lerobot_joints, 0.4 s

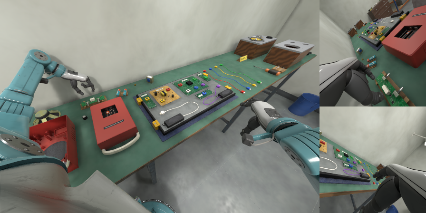R joints 53 33 -41 129 14 -83 45, 560 -121 149, 42 9 -90, 88 19 43, 96, tips 15 -12 123, 21 106 124, 4 106 125. L joints 21 69 25 59 89 -92 -68, 415 645 86, 0 0 -100, -83 56 0, 25, tips 15 -19 124, 16 -74 125, 6 -43 74. Torso joints 206. Base. Head 29 46. Camera 183 39 479, 61 33 -72, 48 -88 0
{"right_j1.pos": 52.6, "right_j2.pos": 32.6, "right_j3.pos": -41.4, "right_j4.pos": 129.2, "right_j5.pos": 14.3, "right_j6.pos": -82.9, "right_j7.pos": 44.6, "right_grip.pos": 100, "right_thumb_x.pos": 15.0, "right_thumb_y.pos": -12.0, "right_thumb_z.pos": 123.1, "right_index_x.pos": 21.2, "right_index_y.pos": 105.6, "right_index_z.pos": 124.2, "right_middle_x.pos": 4.0, "right_middle_y.pos": 106.3, "right_middle_z.pos": 125.3, "left_j1.pos": 20.5, "left_j2.pos": 68.5, "left_j3.pos": 24.7, "left_j4.pos": 59.1, "left_j5.pos": 88.9, "left_j6.pos": -91.5, "left_j7.pos": -67.8, "left_grip.pos": 26, "left_thumb_x.pos": 15.3, "left_thumb_y.pos": -19.1, "left_thumb_z.pos": 124.4, "left_index_x.pos": 15.5, "left_index_y.pos": -74.0, "left_index_z.pos": 125.2, "left_middle_x.pos": 6.3, "left_middle_y.pos": -43.5, "left_middle_z.pos": 74.3, "t1.pos": 205.6, "forward.pos": 0.0, "left.pos": 0.0, "turn_left.pos": 0.0, "pan.pos": 28.8, "tilt.pos": 46.2}

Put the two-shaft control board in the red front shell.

{"right_j1.pos": 52.6, "right_j2.pos": 32.6, "right_j3.pos": -41.4, "right_j4.pos": 129.2, "right_j5.pos": 14.3, "right_j6.pos": -82.9, "right_j7.pos": 44.6, "right_grip.pos": 100, "right_thumb_x.pos": 15.0, "right_thumb_y.pos": -12.0, "right_thumb_z.pos": 123.1, "right_index_x.pos": 21.2, "right_index_y.pos": 105.6, "right_index_z.pos": 124.3, "right_middle_x.pos": 4.0, "right_middle_y.pos": 106.3, "right_middle_z.pos": 125.3, "left_j1.pos": 20.3, "left_j2.pos": 67.9, "left_j3.pos": 24.6, "left_j4.pos": 59.1, "left_j5.pos": 88.6, "left_j6.pos": -91.0, "left_j7.pos": -68.1, "left_grip.pos": 26, "left_thumb_x.pos": 15.3, "left_thumb_y.pos": -19.6, "left_thumb_z.pos": 124.3, "left_index_x.pos": 15.7, "left_index_y.pos": -74.3, "left_index_z.pos": 125.5, "left_middle_x.pos": 6.3, "left_middle_y.pos": -43.5, "left_middle_z.pos": 73.7, "t1.pos": 205.6, "forward.pos": -0.3, "left.pos": -0.1, "turn_left.pos": 0.0, "pan.pos": 28.8, "tilt.pos": 46.2}
